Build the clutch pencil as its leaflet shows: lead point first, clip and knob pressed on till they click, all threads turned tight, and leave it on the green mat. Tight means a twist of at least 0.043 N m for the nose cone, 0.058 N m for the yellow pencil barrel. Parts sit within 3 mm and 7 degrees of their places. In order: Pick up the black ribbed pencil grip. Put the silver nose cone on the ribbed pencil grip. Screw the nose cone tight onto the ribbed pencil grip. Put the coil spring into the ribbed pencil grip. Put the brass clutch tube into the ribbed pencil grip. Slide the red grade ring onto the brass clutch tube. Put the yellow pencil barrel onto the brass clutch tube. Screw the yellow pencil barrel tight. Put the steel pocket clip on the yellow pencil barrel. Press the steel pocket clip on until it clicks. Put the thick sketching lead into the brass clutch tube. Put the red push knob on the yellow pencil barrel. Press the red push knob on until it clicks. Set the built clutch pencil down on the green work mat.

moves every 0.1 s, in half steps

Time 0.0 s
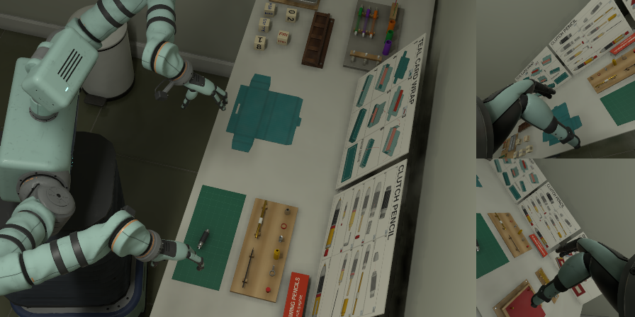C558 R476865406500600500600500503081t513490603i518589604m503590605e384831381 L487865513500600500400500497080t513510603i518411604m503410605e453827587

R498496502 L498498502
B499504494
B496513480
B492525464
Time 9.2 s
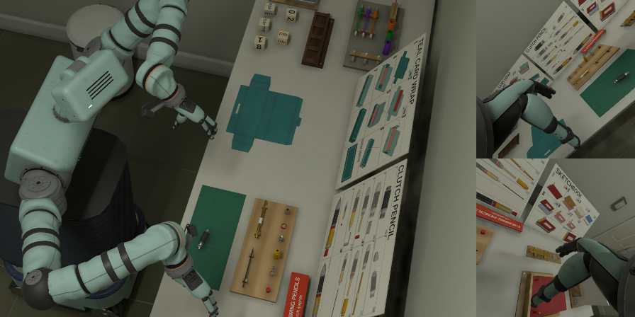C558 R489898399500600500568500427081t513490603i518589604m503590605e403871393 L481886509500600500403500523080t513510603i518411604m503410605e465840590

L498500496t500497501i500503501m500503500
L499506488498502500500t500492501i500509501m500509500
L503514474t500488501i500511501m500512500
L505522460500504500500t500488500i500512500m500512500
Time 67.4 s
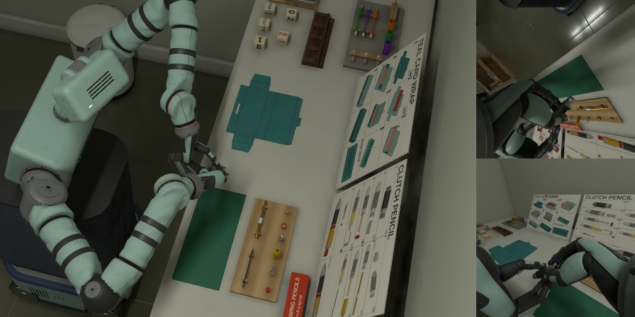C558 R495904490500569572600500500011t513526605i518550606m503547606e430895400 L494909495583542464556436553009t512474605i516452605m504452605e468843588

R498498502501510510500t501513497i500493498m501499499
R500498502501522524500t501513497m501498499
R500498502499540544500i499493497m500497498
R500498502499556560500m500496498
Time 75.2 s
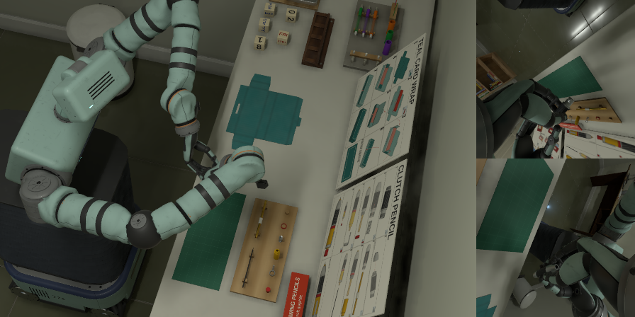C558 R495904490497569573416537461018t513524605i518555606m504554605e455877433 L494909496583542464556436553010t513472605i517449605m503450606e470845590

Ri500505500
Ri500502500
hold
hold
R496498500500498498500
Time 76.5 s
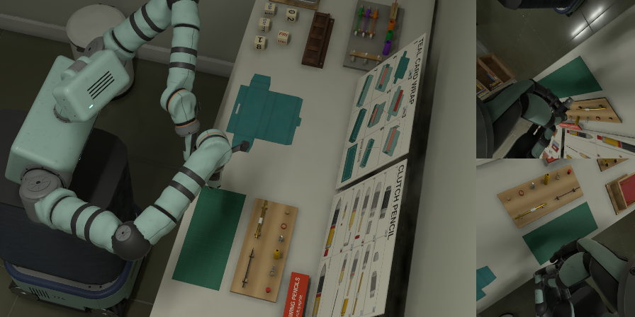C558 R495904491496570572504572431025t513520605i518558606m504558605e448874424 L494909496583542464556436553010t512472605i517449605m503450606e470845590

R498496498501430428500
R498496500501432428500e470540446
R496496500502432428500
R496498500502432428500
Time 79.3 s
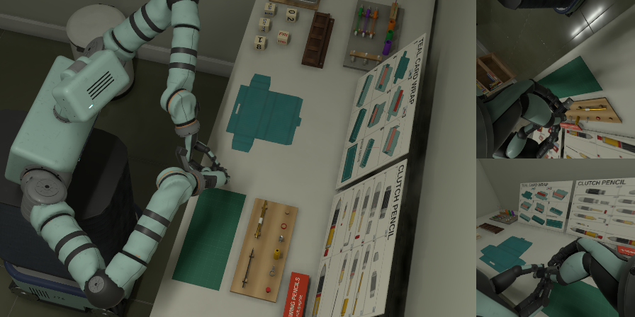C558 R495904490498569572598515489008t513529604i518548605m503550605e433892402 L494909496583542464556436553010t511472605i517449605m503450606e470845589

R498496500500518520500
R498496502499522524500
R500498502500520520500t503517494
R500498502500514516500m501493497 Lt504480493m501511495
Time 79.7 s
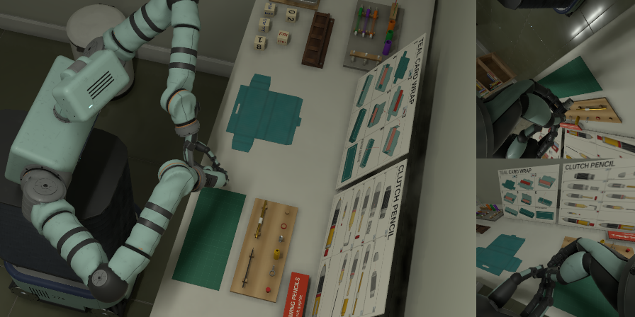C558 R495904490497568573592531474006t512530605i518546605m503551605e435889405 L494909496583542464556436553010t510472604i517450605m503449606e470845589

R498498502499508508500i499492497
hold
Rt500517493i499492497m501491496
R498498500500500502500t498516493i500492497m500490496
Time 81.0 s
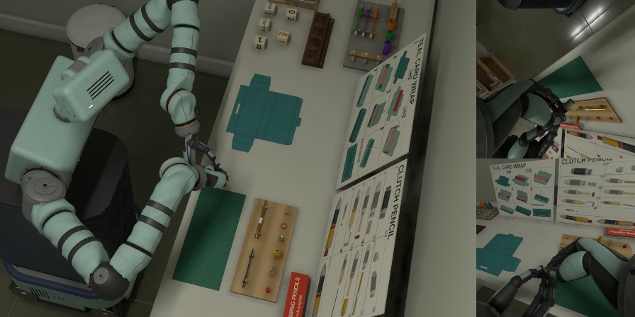C558 R496904490497569573590534472000t518535604i517544604m503550606e436888405 L494909496583542464556436553010t510472605i518450605m503449606e470845589

R496498502t500498500i501502500m500502500
Rt499498500i501502500m501502500
Rt499497500i501503500m500503500
Rt496489500i500512500m500508499
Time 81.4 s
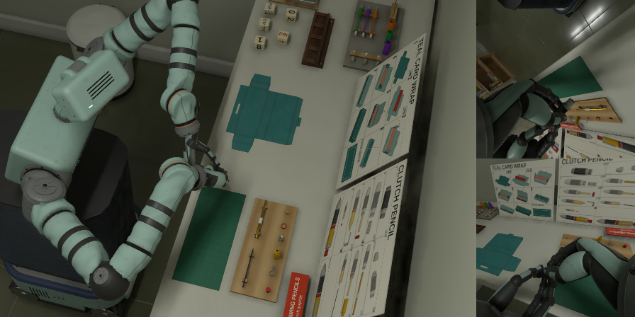C558 R495904490497569573590534472005t518532604i518546604m503553606e436888405 L494909496583542464556436553010t511472605i518450605m503449606e470845589

Rt495486500i500515500
Rt493486500i500515500m500504500
Rt496492500i499505500m500500501
Rt499499501i499499501
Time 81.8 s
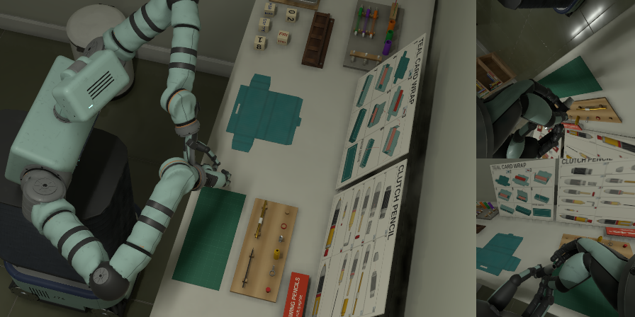C558 R495904490497569573590534472030t512518604i518561605m503559606e436888405 L494909496583542464556436553010t514473605i518450605m503451605e470845589

Rt500502501m500499500
Lt501479492m501508496
hold
hold
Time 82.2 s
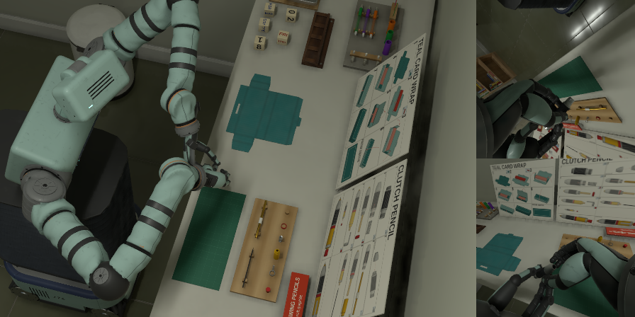C558 R495904490497569573590534472026t512520605i518558606m503558605e436888405 L494909496583542464556436553010t514473605i518450605m503451605e470845590

hold
hold
Lt500479492
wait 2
R498494504490502497500t500506500i500494500m500495500
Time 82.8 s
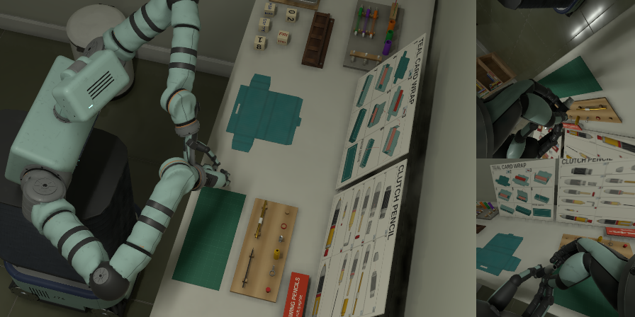C558 R495904490497569572590533471025t512520605i518558606m503558605e436888405 L494909496583542464556436553010t513473605i518450605m503451605e470845590

R497494506482502496500
R498494504486500498500t500506500i500494500m500495500
Rt500506500i500494500m500494500
Rt500506500i500494500m500494500
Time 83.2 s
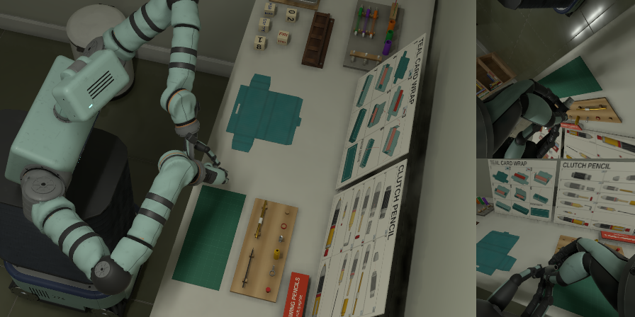C558 R495903491498575566590530469012t512527605i518551606m503551606e437884407 L494909496583542464556436553010t513473605i518450605m503451605e470845589

Rt500501500i500497500m500494500
Ri500499499m500494499
Rm500494500 Lt500479492
Rt501509498i500494499m500499500
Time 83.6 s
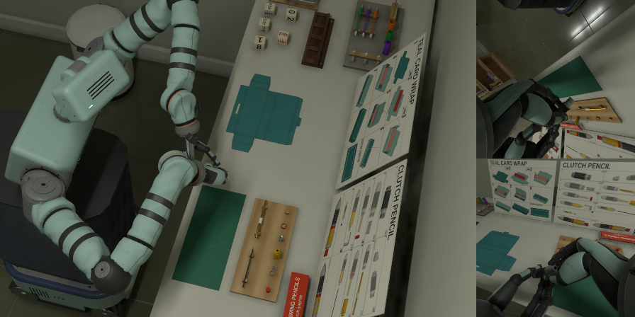C558 R495903490498575566590530469010t512525605i518550606m503546606e437884407 L494909496583542464556436553010t513473605i518450605m503451605e470845589

Rt501511497m500501499
R498498502t501512497i500493498m500500498
Rt501515495i499490496m501497497
Rt502517494i499487495m501494497
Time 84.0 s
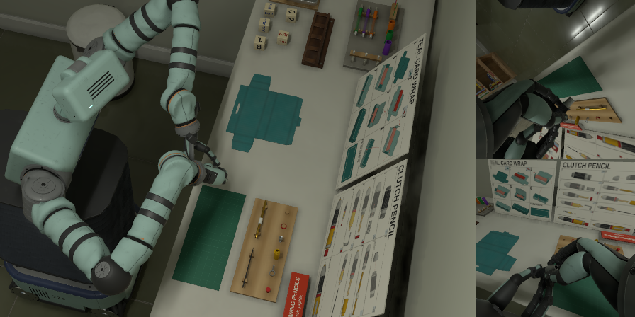C558 R495903491498575566590530469008t512528605i518550606m503548605e437884407 L494909496583542464556436553010t513473605i518450605m503451605e470845590

hold
R498496502500502502500t502518494
R498496502499510508500i498487495
R498498502500518514500
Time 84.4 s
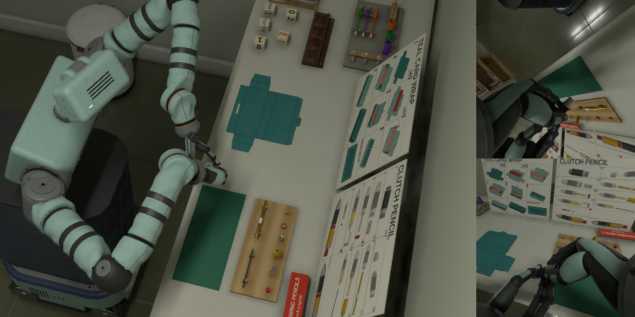C558 R495903491499575566587534464007t512529605i519549606m504547605e438883408 L494909496583542464556436553010t513473605i518450605m503451605e470845590

R498498502500520518500
R498498502500518518500 Lt499479492
R498498502499512512500t503516494m500495498
hold
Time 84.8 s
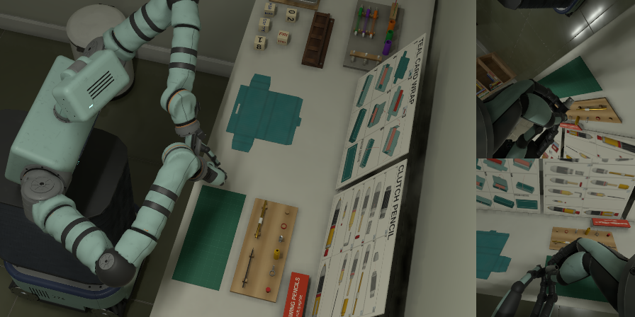C558 R495903491498575566579542455007t511529605i518549606m503548605e440881411 L494909496583542464556436553010t512473605i518450605m503451605e470845590

R498496502500502502500
hold
Rt505516495i499488496
R498498502
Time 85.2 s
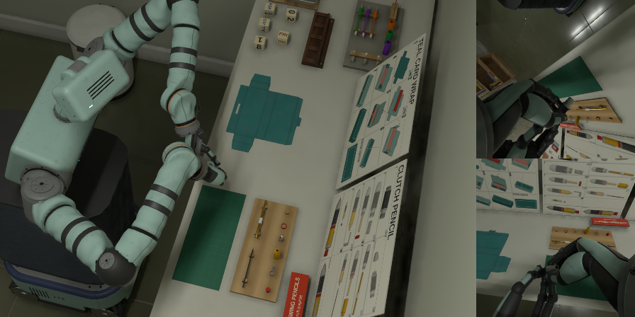C558 R495903491498575566578543454007t511529605i518549606m503548605e440880411 L494909496583542464556436553010t512473605i518450605m503451605e470845590

hold
hold
R498498502500504504500
R498498502501510508500t504518494i498488495
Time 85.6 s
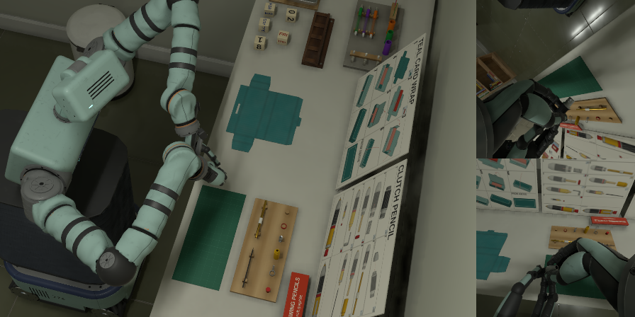C558 R495903491498575567576544452007t512529605i519548606m503548605e440880411 L494909496583542464556436553010t512473605i518450605m503451605e470845590

R498498502501510510500
R498498502499510510500t505519493i498487494m501494497
R498496502499506508500
Rt505520493
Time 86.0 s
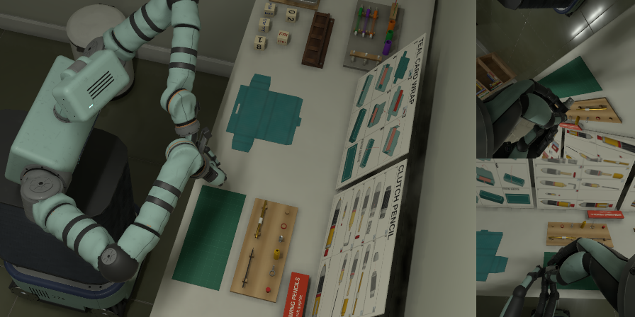C558 R495903491497575567570549448007t512528605i518548606m504548605e441879413 L494909496583542464556436553010t512473605i518450605m503451605e470845590

R498498502500502500500t505520492m500493497
hold
Rt505521492i498486495
Rt505521492i498486494
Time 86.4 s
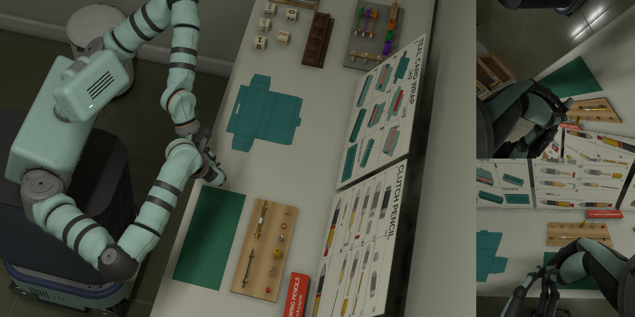C558 R495903491498574567570549448007t512529605i518549606m503548605e441879413 L494909496583542464556436553010t512473605i518450605m503451605e470845590

Ri498485494m501492496
Rt505522491i499484493
hold
Lm501508497
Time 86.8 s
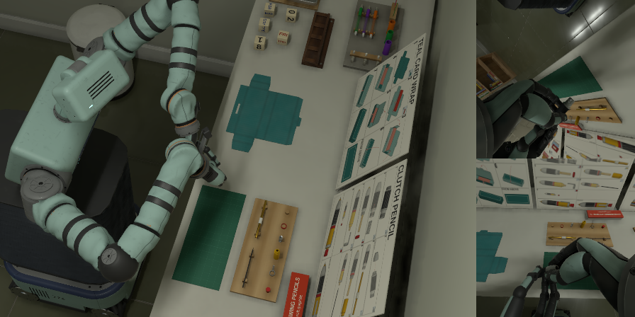C558 R495903491498574567570549448007t513529605i516549606m503547605e441879413 L494909496583542464556436553010t512473605i518450605m503451605e470845590

hold
R498498502499504506500
R498496502501508510500
R498496502501508506500
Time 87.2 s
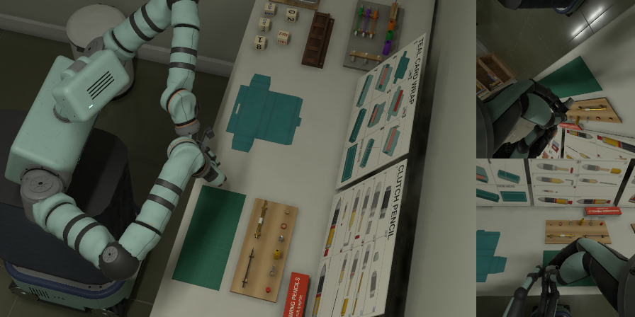C558 R495903491497574567566552445007t513529605i516549606m503548605e442878414 L494909496583542464556436553010t512473605i518450605m504450605e470845590

R498498502500504502500
R498498500
hold
hold
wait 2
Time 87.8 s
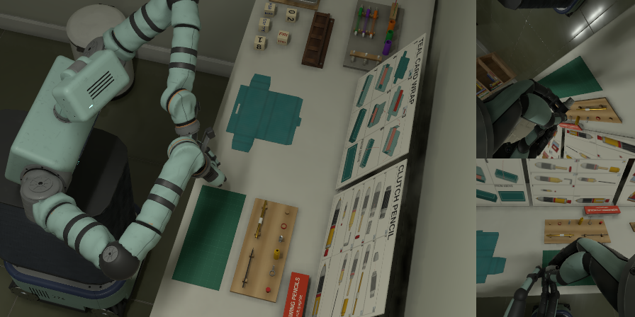C558 R495903491497574567565552445007t513529605i516549606m503547605e442878414 L494909496583543464556436553010t512473605i518450605m504450605e470845590

R498496502500504504500
R498496502501508508500t503522491
R498498502501510510500 Lt501479492
R498498502499508510500
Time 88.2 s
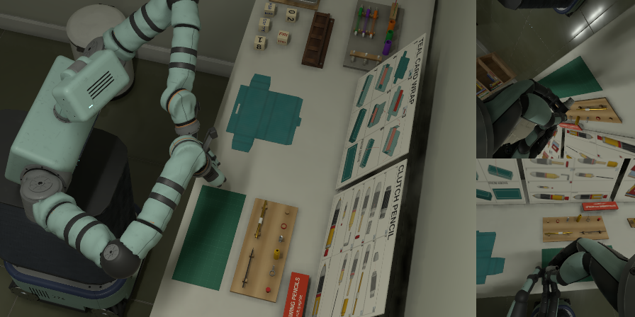C558 R495904491497574567559556442007t511528605i516549606m503548605e443877415 L494909496583543464556436553010t512473605i518450605m504450605e470845590

R498496502499504506500
R498496502500502502500
hold
hold
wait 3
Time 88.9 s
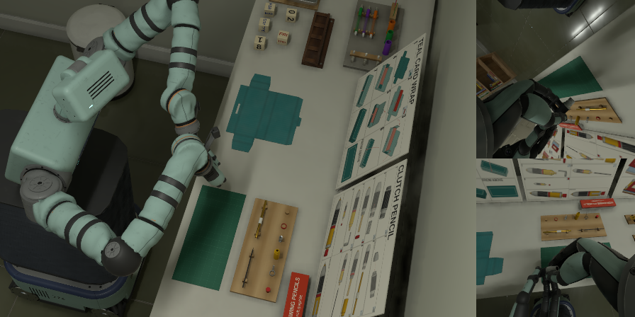C558 R495903491496574567557557440007t511528605i516549606m503548605e443876416 L494909496583542464556436553010t512473605i518450605m504450605e470845590

Rt503512496i501492497m500496498
Rt499500500i500499500m500499500
Rt500499500i500501500m500501500
Rt501499500i499502500m500502500
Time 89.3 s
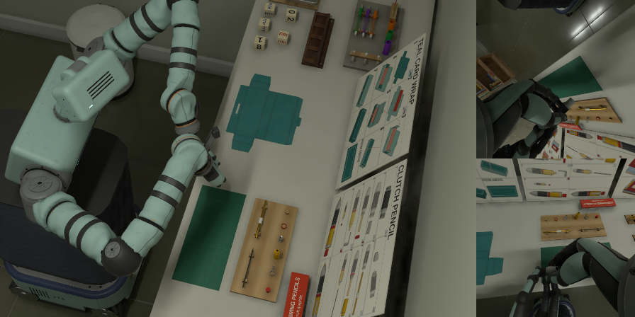C558 R495903491496574567557557440010t509526605i517550606m503549606e443876416 L494909496583542464556436553010t512473605i518450605m504450605e470845590

Rt501499500i499502500m500502500
Rt501498500i499503500m500503500
Rt501494499i500507499m500507499
Rt502496500i501507499m501508499
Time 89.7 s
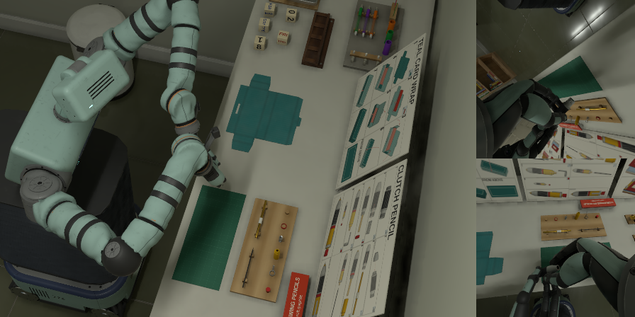C558 R495903491496574567557557440019t511523605i516555605m503554605e443876416 L494909496583542464556436553010t512473605i518450605m504450606e470845590

Ri502504500m500505500 Lt502479492
Rm500501500
Rt501500500i501499500
hold
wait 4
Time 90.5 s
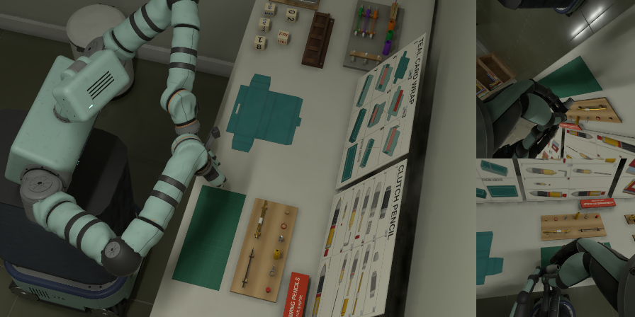C558 R495903491496574567557557440023t513522605i518557605m503557605e443876416 L494909496583542464556436553010t512473605i518450605m504450606e470845589

R495502495514506500500t500506500i500496500m500495500 Lt503479492
R493506491527512497500
R495504493518508498500i500495500
Rt500506500i500495500m500495500
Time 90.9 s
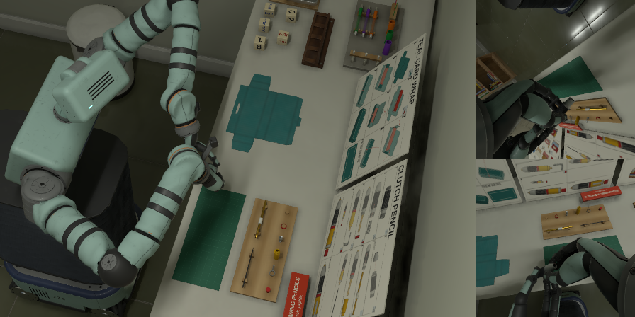C558 R495904490501565576554564445013t513527605i518553605m503552605e441882411 L494909496583542464556436553010t512473605i518450605m504450606e470845590

R498496502502500500500t500500499i500495500m500495500
Ri501500500m500495500
Rt500500499i500500499m500495500
Rm500495500
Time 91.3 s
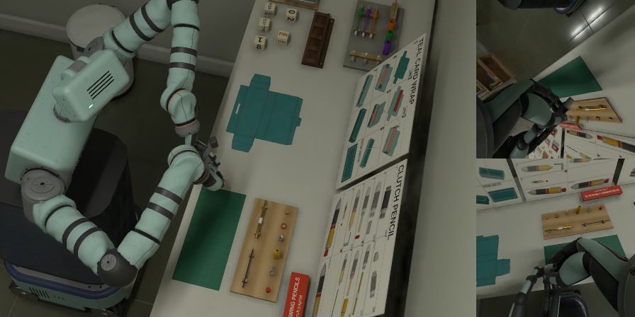C558 R495904490500565576554564445011t513526604i518552605m503546605e441882411 L494909496583542464556436553010t512473605i518450605m504450606e470845590

Rt500500501m500495500
Rt500503500i500498500m500500499
Rt501507498i500495499m500500499
Rt501511496i500493498m500499498
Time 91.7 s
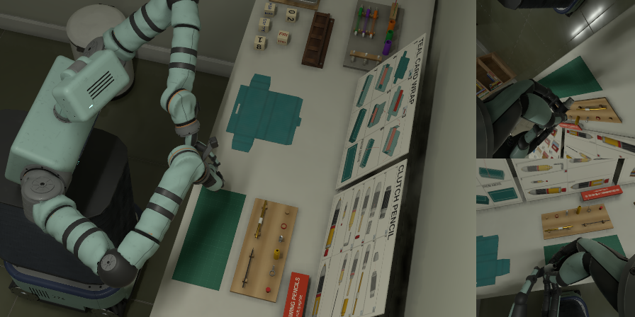C558 R495904490500565576554564445008t513527604i518551605m503545605e441882411 L494909496583542464556436553010t512473605i518450605m504450606e470845589

R498496502500502500500
R498498502499506506500t501509497i499492497m500497499
R498498502499510512500t501510497i499491497
R498496502500514516500t502512496i499489496 Lt503479492m499510496
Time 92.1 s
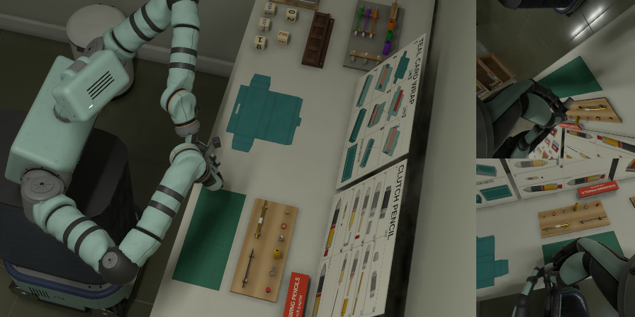C558 R495904490501565576548566443006t512529604i518551605m503543604e441881412 L494909496583542464556436553010t512473605i518450605m504450606e470845589

R498496502500518520500t502515495i499488496m501498499
R498496502500516520500t503515495
R498496502500512514500t503516495i499487496m500498499
R498498502499508508500t504516494i499486495m500497499 Lm501508496
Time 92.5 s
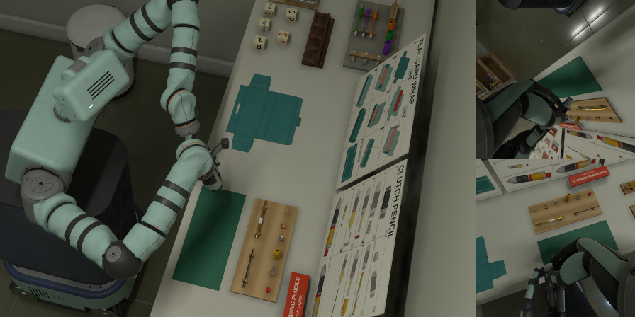C558 R495904490501565576532572438004t511530604i518551605m504542603e443879415 L494909496583542464556436553010t513473605i518450605m502450606e470845589

Rt504516494
Rt504517494i499484494
Rt505517494
Rt505518493i498484493
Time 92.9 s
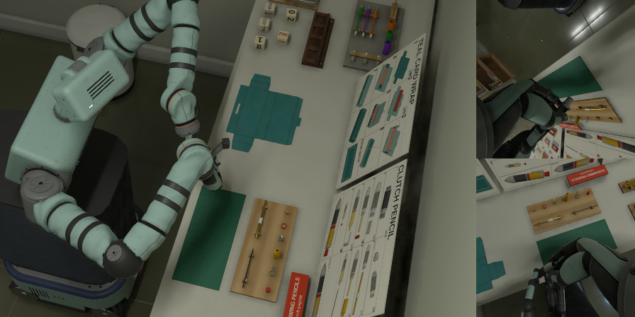C558 R495904490501565576530572437002t511531604i520551606m504540603e444879415 L494909496583542464556436553010t513473605i518450605m502450606e470845589

Rt505513495i497486494
Rt505507498i498490496m500501501
hold
Rt505510497
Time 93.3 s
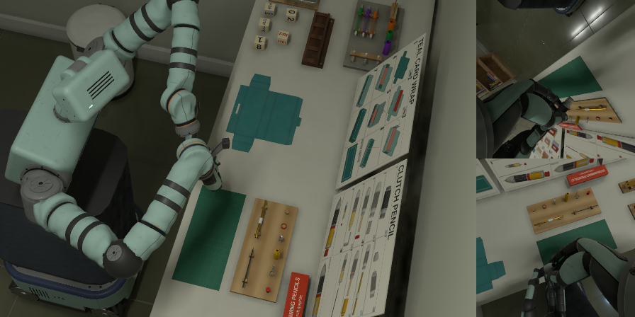C558 R495904490501565576530572437004t512529604i518550605m504540603e444879415 L494909496583542464556436553010t513473605i518450605m502451606e470845589

Rt504514496i499488496m500500499
Rt503511497i499491497m500500499
Rt501503499i500497499m500499500
Rt500499500i500500499m500501501 Lt501479492
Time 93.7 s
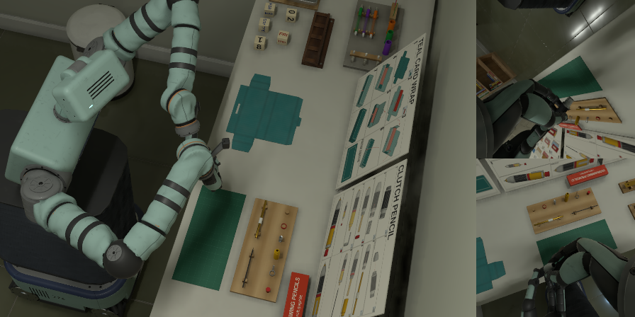C558 R495904490501565576530572437004t512529604i518551605m504540603e444879415 L494909496583542464556436553010t513473605i518450605m502451605e470845589

Rt500498500i500501500m500502501
Rt500498500i500502500m500503500
Rt500498500i500503500m500504500
Rt501495500i500506500m500508501
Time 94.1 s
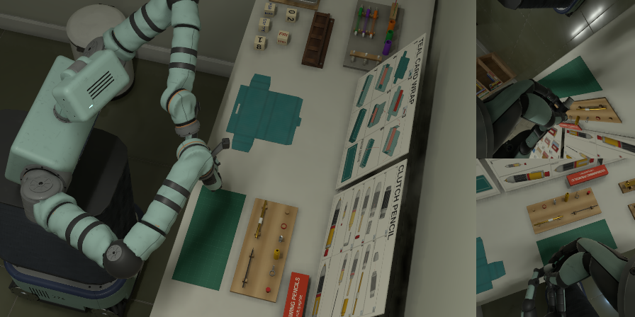C558 R495904490501565576530572437010t512526605i518553605m504542603e444879415 L494909496583542464556436553010t513473605i518450605m502451605e470845589

Rt501494500m500513501
Ri499503500m500512501
Rt500499500m500508501
hold
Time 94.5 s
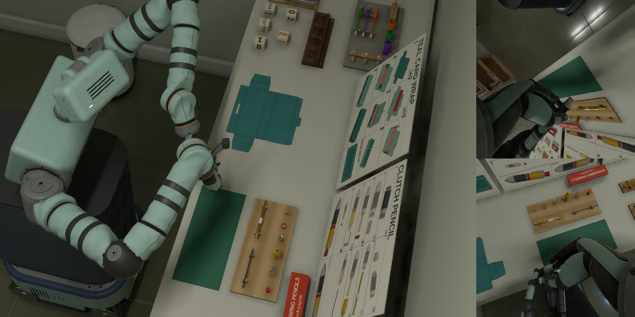C558 R495904490501565576530572437023t512521605i517557605m504556605e444879415 L494909496583542464556436553010t513473605i518450605m502451605e470845590

Rt500501500m500502501
hold
Lt500479492m501508496
hold
hold
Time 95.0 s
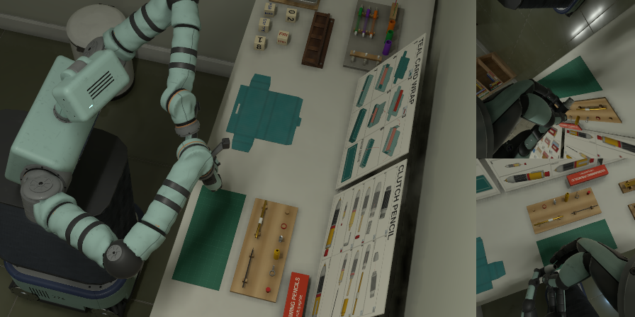C558 R495904490501565576530572437024t512521604i517557605m504557605e444879415 L494909496583542464556436553010t512473605i518450605m503450605e470845590

R498496500500496496500
R498496500499490490500
R498496502498480482500
R500496502497474473500
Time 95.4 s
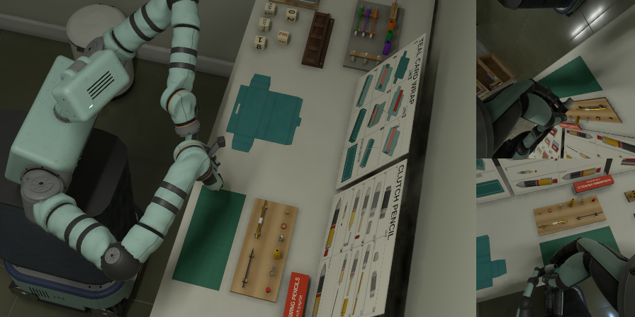C558 R495904490499566575544567441024t512521604i517557605m504557605e443880414 L494909496583542464556436553010t512473605i518450605m503450605e470845590

R500496502495472471500
R498496502495470471500
R500494502497470471500
R500496500497472473500
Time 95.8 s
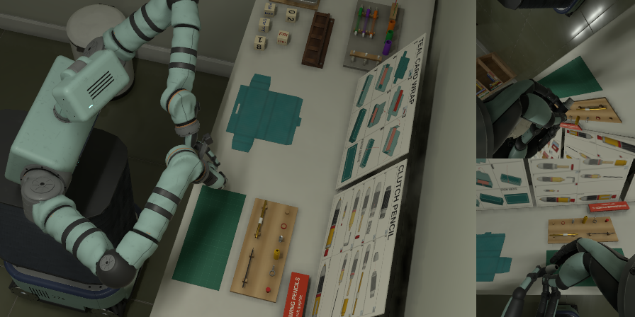C558 R495904490498568573567555450024t512521604i517557605m504557605e440882410 L494909496583542464556436553010t512473605i518450605m503450605e470845590

R498496500498480480500
R498496502500488486500
R498496502499494492500
hold
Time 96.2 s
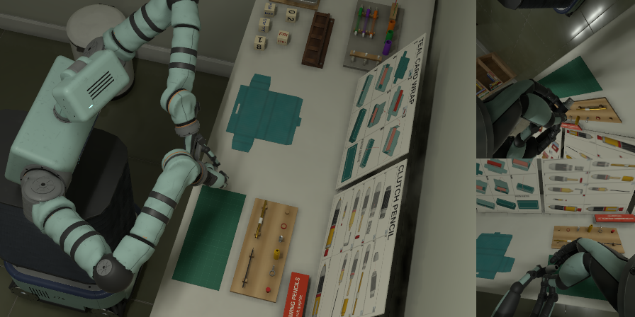C558 R495904490498570572578546458024t512521604i517557605m504557605e438883408 L494909496583542464556436553010t512473605i518450605m503450605e470845590

hold
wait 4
Rt500505500i500495500m500495500
hold
R498498500t500505500i500495500m500494500
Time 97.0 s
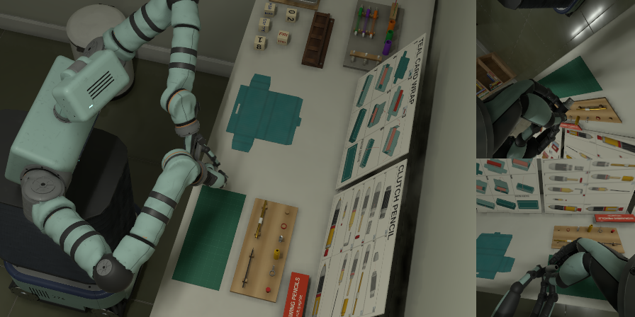C558 R495904490498569572578546458016t513525605i517553605m504553606e438883408 L494909496583542464556436553010t512473605i518450605m503450605e470845589

Rt500505500i500495500m500494500
Rt500505500i500495500m500494500
Rt500500499i500497500m500494500
Rt500499500i500500499m500494500
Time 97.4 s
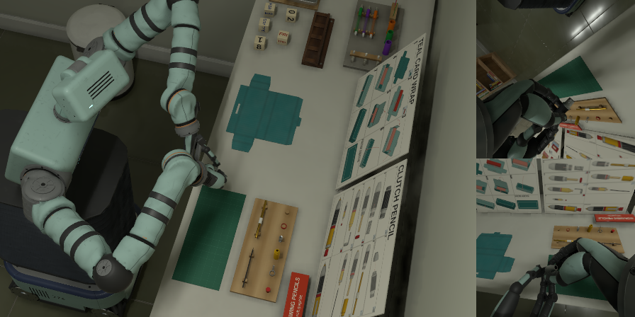C558 R495904490498569572578546458011t512526605i518551606m504547606e438883408 L494909496583542464556436553010t512473605i518450605m503450605e470845589

Rt501506499i500497499m500499499
Rt501510498i500496499
Rt501509498
Rt500507498m500499499
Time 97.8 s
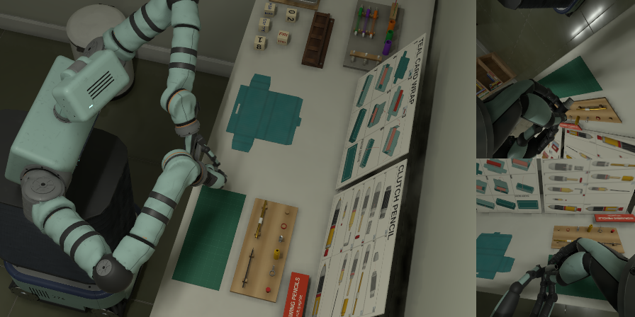C558 R495904490498569572578546458009t513528605i518551606m504548606e438883408 L494909496583542464556436553010t512473605i518450605m503450605e470845590

Rm500497499 Lt503479492m501510496
Ri500495499
hold
Ri499494498m500498499
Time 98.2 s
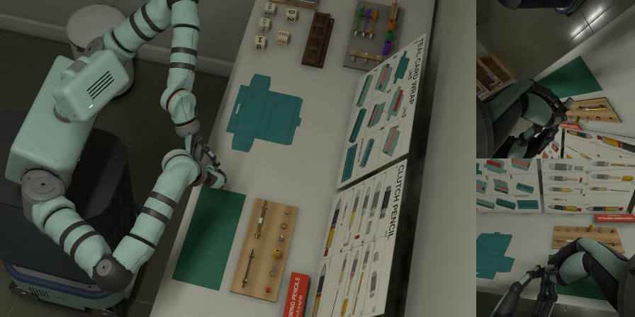C558 R495904490498569572578546458009t513528605i518551606m503547606e438883408 L494909496583542464556436553010t512473605i518450605m503450606e470845589

Ri499494498
hold
Rt501512496i500492497m500497498
Rt502519493i499487495m500495497
